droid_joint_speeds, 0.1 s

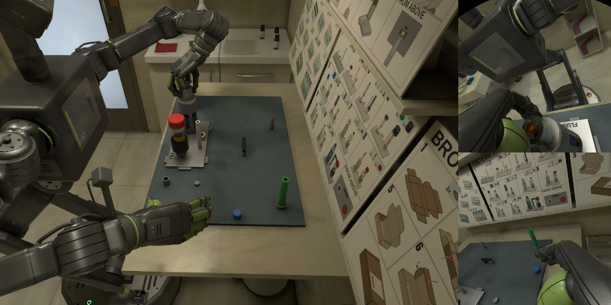R joints 74 98 -67 118 -48 41 -154, 402 -280 179, -1 82 -57, 100 1 -1, 96, tips 15 -12 123, 21 106 124, 4 106 125, -13 107 122, -28 104 102. L joints 105 43 -86 96 141 -106 -92, 356 167 180, 0 -1 -100, 92 40 0, 35, tips 16 -19 125, 24 -70 126, 6 -69 125, -10 -43 57, -21 -42 52. Torso joints 341. Base. Camera 519 -675 674, -2 74 -67, 100 2 0

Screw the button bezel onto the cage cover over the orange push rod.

[-0.01, 0.00, -0.02, 0.01, 0.00, -0.02, -0.02, 0.00, 0.000, 0.000, 0.000, 0.000, 0.000, 0.000, 0.000, 0.000, 0.000, 0.000, 0.000, 0.000, 0.000, 0.000, 0.000, 0.10, 0.56, -0.06, 0.45, -0.15, 0.94, 1.30, 0.55, 0.000, 0.026, 0.001, -0.003, -0.045, 0.001, 0.000, -0.032, 0.001, 0.000, 0.005, 0.010, 0.000, 0.000, 0.000, 0.008, 0.000, 0.000, 0.00]
